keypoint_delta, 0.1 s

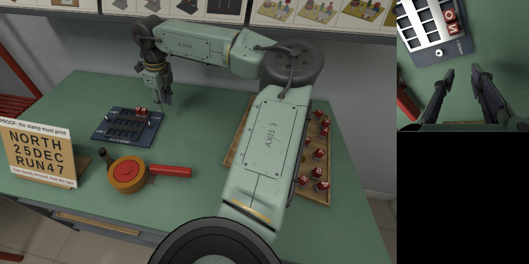R -128 441 513, 0 100 1, 45 -1 89, 34. Base. Head 12 49. Camera 1341, 0 76 65, 100 0 0

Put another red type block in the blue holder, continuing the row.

R567501484492499504509500494
